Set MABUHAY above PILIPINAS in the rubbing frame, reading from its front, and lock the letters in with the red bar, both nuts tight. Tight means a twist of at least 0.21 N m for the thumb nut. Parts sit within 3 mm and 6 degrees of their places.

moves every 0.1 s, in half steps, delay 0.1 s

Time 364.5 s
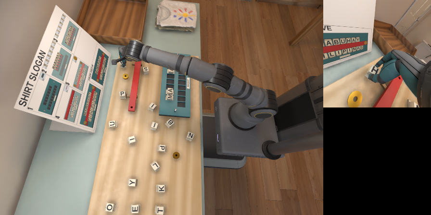C568 R462667376480598493468500595012t512521604i513553606m505537558e555620327

R500440500t501507499m500500498
R500440500
R500452500
R502470500
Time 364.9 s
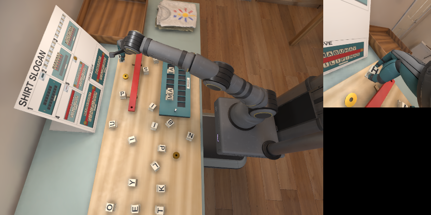C568 R462657376480598493468500595012t513520604i513553606m505537556e555620329

hold
R500498500
hold
hold
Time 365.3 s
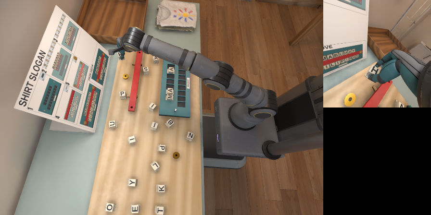C568 R462654376480598493468501595012t513520605i513553606m505537555e555620330

hold
B500504500
B500517500
B500532500
B500543500
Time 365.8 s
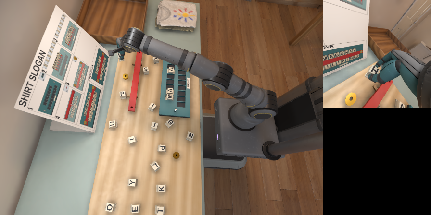C568 R462655375480598492468501595012t513520605i513553606m505537555e555621327

B499545500
B499537500
B500521500
hold
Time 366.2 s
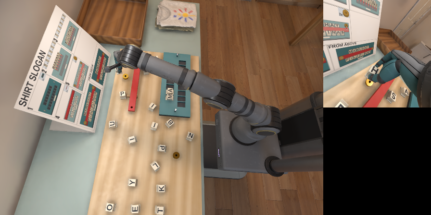C568 R461654355480598493468500595012t513520605i513553606m505537555e554621309

hold
hold
hold
R504496504500510500500
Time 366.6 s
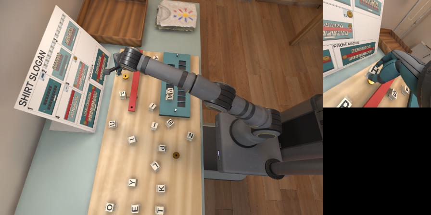C568 R460655355480598493468501595012t513520605i513553606m505537555e554621309

R511494509500524500500
R528496515500544500500
R546498519500562500500
R571498525500582500500
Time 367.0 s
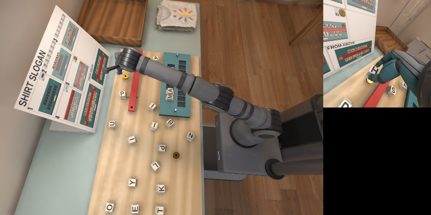C568 R463654357479598496485501599012t513520605i513553606m505537555e553623308

R593498526500594500500
R613500522500602498500
R627500516502606498500
R632500510500606498500
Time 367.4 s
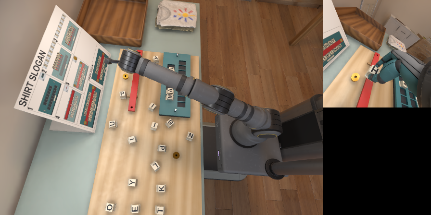C568 R477654362479598506534501594012t513520605i513553606m505537555e553621307

R633502504500606498500
R630506494500606498500
R623514487500606496500
R609522482500596496500
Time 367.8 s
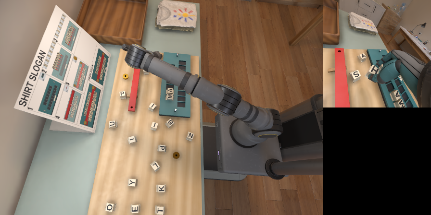C568 R500654364487598518584501554012t513520605i513553606m505537555e556616304

R591526482498582496500
R567530485498562498500
R545528489498544498500
R523520493500526498500t500508498m500500499
